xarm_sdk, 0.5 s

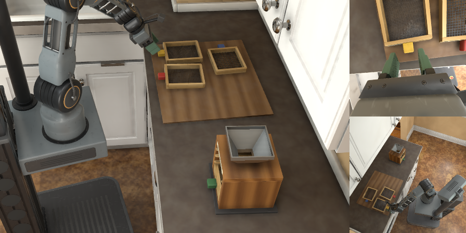R 444 222 54, 57 -10 -82, -18 -98 -1, 46. Base. Camera 42 -1103 1043, 25 67 -70, 95 -32 3
arm.set_servo_cartesian([444.5, 222.1, 54.2, -179.6, -35.4, -10.7])
arm.set_gripper_position(418)
base.move(0.0, 0.0, 0.0)

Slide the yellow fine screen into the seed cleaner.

arm.set_servo_cartesian([456.5, 217.8, 39.0, -179.5, -35.4, -10.9])
